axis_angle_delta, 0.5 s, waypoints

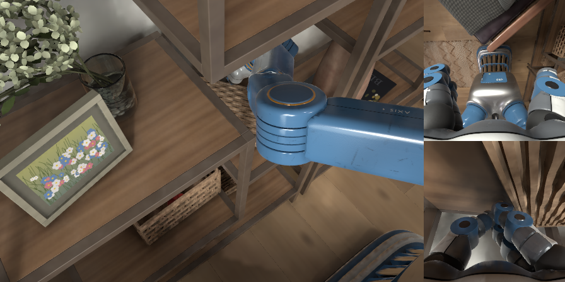R 51 -785 273, 10 -58 -81, 99 17 1, 0, tips 0 -8 115, 16 5 118, -16 5 118. L 447 -18 710, 0 0 -100, 0 -100 0, 115, tips 0 72 116, 15 -71 117, -15 -71 117. Camera 459 -276 1025, -28 -42 -86, -81 59 -2

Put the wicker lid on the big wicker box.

right position: 5.1 3.2 0.0; thumb: 0.0 0.0 0.0; index: 0.0 0.0 0.0; middle: 0.1 0.2 0.1
left position: 0.0 0.0 0.0
